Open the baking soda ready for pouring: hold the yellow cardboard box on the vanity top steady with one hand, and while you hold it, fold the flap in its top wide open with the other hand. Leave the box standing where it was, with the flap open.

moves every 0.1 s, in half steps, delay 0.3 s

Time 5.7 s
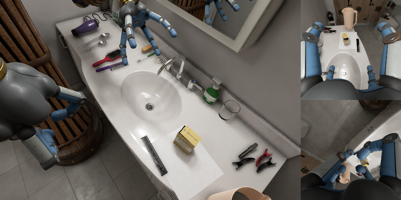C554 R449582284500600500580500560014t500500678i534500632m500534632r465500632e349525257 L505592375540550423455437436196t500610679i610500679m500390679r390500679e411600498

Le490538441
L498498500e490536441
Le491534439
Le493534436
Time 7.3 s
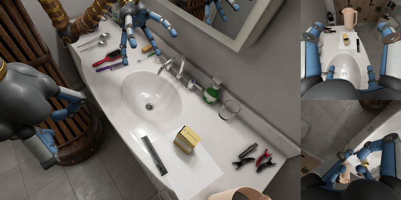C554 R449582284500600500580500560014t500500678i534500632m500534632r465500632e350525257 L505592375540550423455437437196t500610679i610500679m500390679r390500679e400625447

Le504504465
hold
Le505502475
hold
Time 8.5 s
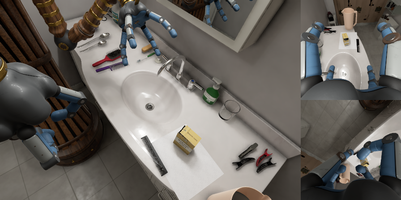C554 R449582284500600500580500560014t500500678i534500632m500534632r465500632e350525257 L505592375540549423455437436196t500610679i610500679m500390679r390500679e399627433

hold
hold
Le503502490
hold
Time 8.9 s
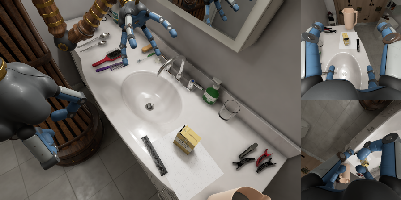C554 R449582284500600500580500560014t500500678i534500632m500534632r465500632e350525257 L505592375540550423455437436196t500610679i610500679m500390679r390500679e399626431

hold
hold
hold
Le503500490
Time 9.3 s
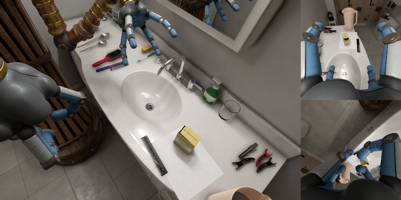C554 R449582284500600500580500560014t500500678i534500632m500534632r465500632e350525257 L505592375540550423455437436196t500610679i610500679m500390679r390500679e399627430

hold
hold
L496498500
hold
hold
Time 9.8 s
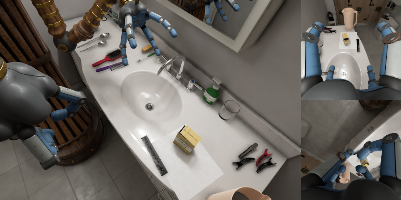C554 R449582284500600500580500560014t500500678i534500632m500534632r465500632e350525257 L505592375540550423455437436196t500610679i610500679m500390679r390500679e399627429

Le503502490
hold
hold
hold
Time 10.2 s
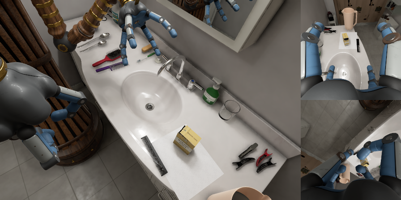C554 R449582284500600500580500560014t500500678i534500632m500534632r465500632e350525257 L505592375540550423455437436196t500610679i610500679m500390679r390500679e399627429

R505496506504506496500 L509494487t500498500i498500500m500502500r502500500
R515494512507514493500 L521490472502500500500t500493500i493500500m500507500r507500500
R526492517513522491500 L535488456502500504500t500488500i488500500m500512500r512500500
R534488520517528488500 L547488447503500506500t500489500i489500500m500511500r511500500e569490487
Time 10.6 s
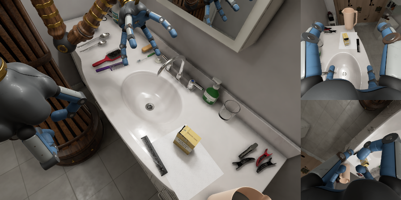C554 R450582284500600501581500559014t500500678i534500632m500534632r465500632e350525257 L505592374540550423456437436196t500610679i610500679m500390679r390500679e399627428

R537488522519530486500 L548488444505498506500t500492500i489500500m500511500r511500500e573488488
R537486524518530484500 L552488444507498505500t500495500i490500500m500510500r510500500
R535486524519528486500 L547488449507498505500t500495500i496500500m500504500r504500500
R535488524519528486500e503522506 L543490453507498507500t500494500i496500500m500504500r504500500
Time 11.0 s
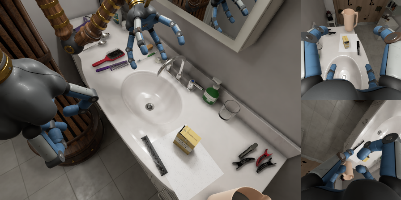C554 R457580288509599510590488542014t500500678i534500632m500534632r465500632e351528258 L514590364538552424457437435175t500597679i597500679m500403679r403500679e410626425

R535488524519530486500e498522504 L541490453509498509500t500501500i495500500m500505500r505500500
R535486524518530484500 L541490455509498509500t500492502i479500501m500521501r521500501
R535488524516530484500 L542492459509498509500t500499500i499500500m500501500r501500500
R535488524517530486500 L540492461509498509500t500493500i494500500m500506500r506500500
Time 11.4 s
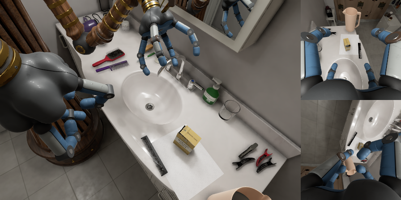C554 R467578294522595520595474518014t500500678i534500632m500534632r465500632e351533259 L525588352535559427462438431161t500590679i590500679m500410679r410500679e427622421

R535488526519530486500 L538490464509498511500t500501499i510500499m500490499r490500499
R537488526518530484500 L537490466509496511500t500501499
R535488524518530484500e501528508 L535490468511496511500
R535488524519530486500e501528510 L535488470511498513500
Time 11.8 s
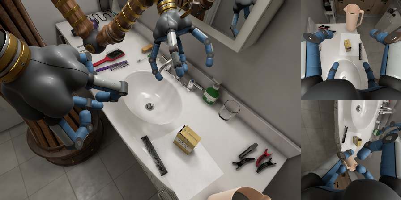C554 R476575300537589525593464492014t500500678i534500632m500534632r465500632e351539260 L535587343531567433468441426148t500586680i581500680m500419680r419500680e442615416

R535488524517528486500e505530513 L533486472511498513500
R535488526516528484500e506530515 L531488474511498513500e558452480
R535488528518530484500e506532515 L532488476511498513500
R535488526518530484500 L530484479514498515500
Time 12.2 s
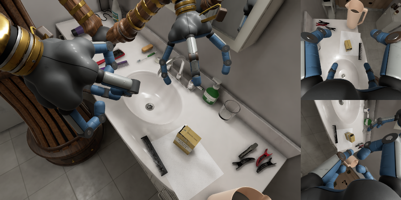C554 R486572305553581527583457465014t500500678i534500632m500534632r465500632e351545262 L544586336525576439475444421156t500588679i588500679m500412679r412500679e456606410

R535488526517530486500 L526482481514498515500
R535488526517530486500 L526482483514498515500
R535490528518530484500 L527480485514496515500
R537488526518530484500 L525476487514496515500
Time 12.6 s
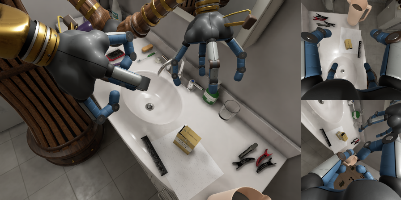C554 R496570310567571523568456441014t500500678i534500632m500534632r465500632e353552266 L551584331516584448482450415156t500588679i588500679m500412679r412500679e468595405

R535488526516530484500 L521474488514498515500e551428492
R535488526517532486500 L519472490514498517500e560418514
R537488530517530486500 L520470496514498517500e562410519
R537488530516530484500 L520468498514496517500e558404514
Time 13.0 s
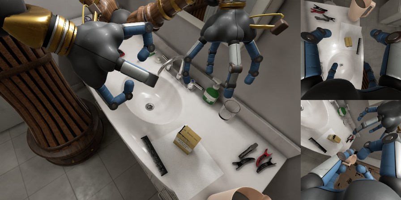C554 R505567316578561515547459422014t500500678i534500632m500534632r465500632e357559272 L557580328506590457490458410156t500588679i588500679m500412679r412500679e479582398

R535488528516532484500 L518464500514496519500e551396507
R535488526516530484500 L516462500514498519500e544388499
R531490523515528486500 L512462501514498515500e533396488
R526490519511524489500 L508466503511498513500e522408482
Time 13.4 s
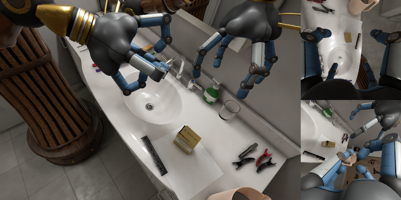C554 R515565321586551504523467408014t500500678i534500632m500534632r465500632e363566281 L562574326494595469497469405157t500588679i588500679m500412679r412500679e491563402

R518494516507516491500 L504472502507498509500e514428480
R509494509505510493500 L502480502505498506500e506448483
hold
R498498502500502500500
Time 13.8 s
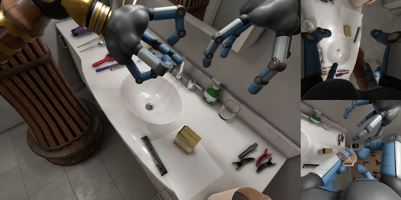C554 R522563326590543492503476403014t500500679i534500632m500534632r465500632e370571292 L565567327482596479502479402157t500588679i588500679m500412679r412500679e499541401

hold
hold
hold
L494496501
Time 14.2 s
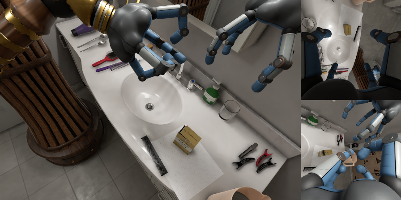C554 R524562327590542490499478402014t500500679i534500632m500534632r465500632e371572295 L566566327481596480503480402157t500588679i588500679m500412679r412500679e500535400

R492496499
R492494499 L492494501
R494496501
hold
L496498500
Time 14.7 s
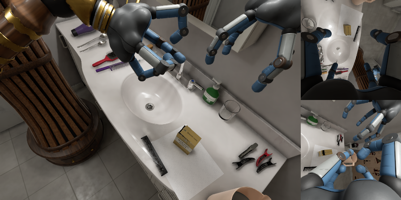C554 R523562326590542489499478402014t500500679i534500632m500534632r465500632e371572295 L566566327481596480503480402157t500588679i588500679m500412679r412500679e500536400

hold
L494498501
R496502500e504500498 L494502501e501494492
R496512500e504510498 L494510501e501502492
R496520500e502520500 L496520500e499510490
R496526500e502526502 L496526500e499518490
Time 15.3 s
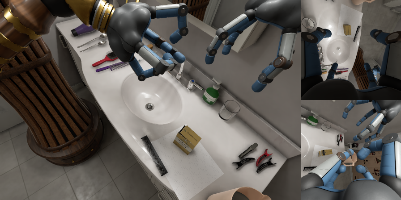C554 R523562326590542489499478402014t500500679i534500632m500534632r465500632e371572295 L565566327481596480502480402157t500588679i588500679m500412679r412500679e500536400

R496534500e502534502 L494534501e499526490
R496540500e502540502 L494540503e499532492
R496546500e500544502 L496546502e499536492
R496546500e500544504 L496546500e499536490
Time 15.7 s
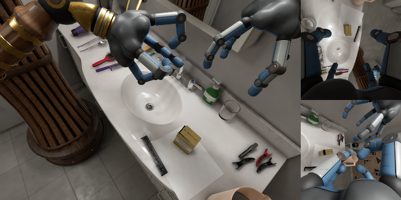C554 R523567326590542489499478402014t500500679i534500632m500534632r465500632e371577295 L565571327481596480502480402157t500588679i588500679m500412679r412500679e500540400

R496540500e502540502 L494540501e499532490
R496538502e502538502 L494538501e499530492
R496536502e504536502 L494536501e499528490
R496536502e504536502 L496534500e499528490
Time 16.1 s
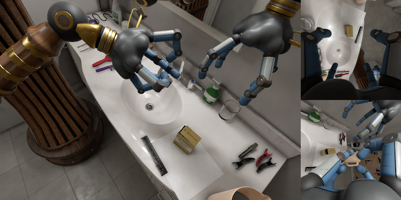C554 R523578326590542489499478402014t500500679i534500632m500534632r465500632e371587295 L565581327481596480502480402157t500588679i588500679m500412679r412500679e500550400

R496538500e502538500 L496536500e499530490
R496538500e502538500 L494536501e499530492
R496538500e502538502 L494538501e499530492
R496536500e502536502 L496536502e499530490
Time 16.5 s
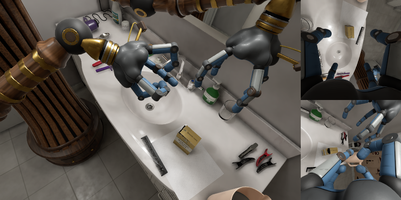C554 R523586326590542489499478402014t500500679i534500632m500534632r465500632e371596295 L565590327481596480502480402157t500588679i588500679m500412679r412500679e500559400

R496534500e504534502 L496534502e499528490
R496534500e504534500 L494534501e499528492
R496534500e504536500 L494534501e501528492
R496538500e504538502 L496538500e499530490
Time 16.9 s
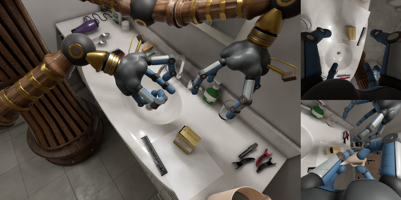C554 R523596326590542489499478402014t500500679i534500632m500534632r465500632e371605295 L565599327481596480502480402157t500588679i588500679m500412679r412500679e500568400

R498538500e502538502 L496538500e499530490
R498536502e504536502 L496534500e499528492
R496536502e504538502 L496536500e499530492
R496538500e502540502 L496538502e499534492
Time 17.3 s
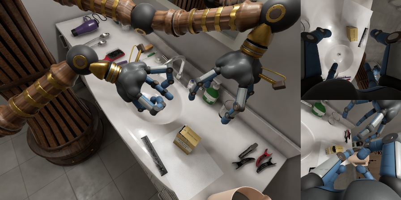C554 R523604326590542489499478402014t500500679i534500632m500534632r465500632e371613295 L565608327481596480502480402157t500588679i588500679m500412679r412500679e500577400

R496540500e502540502 L494538501e499534492
R496538500e502538500 L494538501e499532492
R496536500e502536500 L496538500e499530490
R498536500e502536502 L496534500e499530490
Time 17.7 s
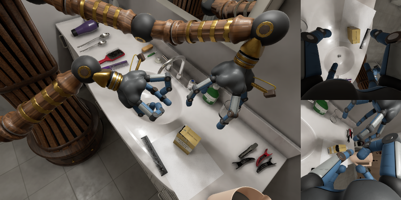C554 R523613326590542489499478402014t500500679i534500632m500534632r465500632e371623295 L565617327481596480503480402157t500588679i588500679m500412679r412500679e500586400

R498534500e504536502 L496532500e499528492
R496536500e502538500 L496538500e499532492
R496538500e502538500 L496538502e499532492
R496538500e502538502 L496536500e499532492
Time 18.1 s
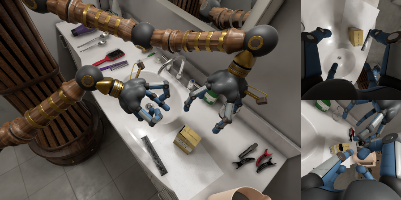C554 R523622326590542489499478402014t500500679i534500632m500534632r465500632e371631295 L565626327481596480502480402157t500588679i588500679m500412679r412500679e500595400

R496536500e502538502 L496534500e499530492
R496532502e504534502 L496532500e499528492
R498526500e506530499 L496526500e501524492
R498518500e506524499 L496518500e501518492
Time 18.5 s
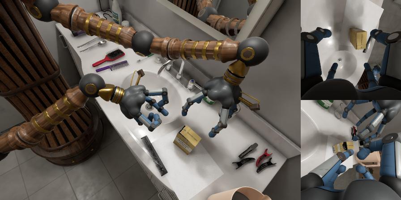C554 R523631326590542489499478402014t500500679i534500632m500534632r465500632e371640295 L565635327481596480502480402157t500588679i588500679m500412679r412500679e500604400

R496510500e504514500 L496510502
R496502500e502502500 L494502501
hold
hold
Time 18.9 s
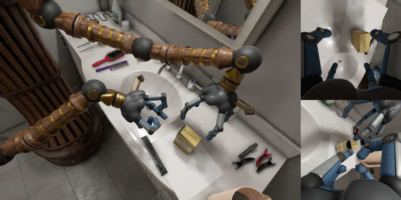C554 R523638326590542489499478402014t500500679i534500632m500534632r465500632e371648295 L565641327481596480503480402157t500588679i588500679m500412679r412500679e500611400

hold
hold
R500504502 L496510500498500502500
R502510502 L496524500494500505500
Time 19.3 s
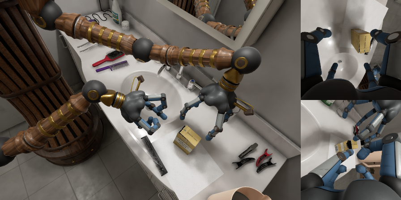C554 R523638326590542489499478402014t500500679i534500632m500534632r465500632e371648294 L565642327481596480503480402157t500588679i588500679m500412679r412500679e500611400

R506516501 L496540500491498507500
R510520501500498498500 L494550501489498509500
R512522501 L494554501489498511500
R510522501500498500500 L494552499489498511500
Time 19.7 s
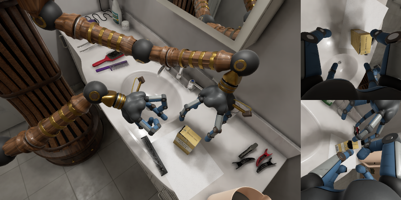C554 R524640326590542489499478402014t500500679i534500632m500534632r465500632e372648295 L565646327478595477503477403157t500588679i588500679m500412679r412500679e500613400

R508522501 L494554499489500511500
R508522501e504498504 L494552499489500509500
R508520501500498498500 L492548499489498509500
R508516499 L494538501491498507500t500493500i497500500m500503500r503500500
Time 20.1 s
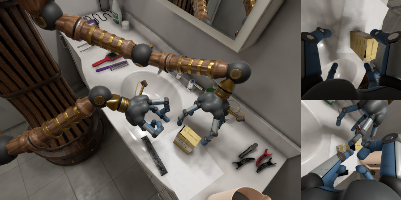C554 R527645327590542491500478402014t500500679i534500632m500534632r465500632e372650297 L564658326470590469507470405157t500588679i588500679m500412679r412500679e498620401

R504510502 L494526499494498505500t500492500i495500500m500505500r505500500
R500504502 L494516499496500502500t500493500
Lt500498500i495500500m500505500r505500500
R498498500 L496498500500500500500t500501500i496500500m500504500r504500500
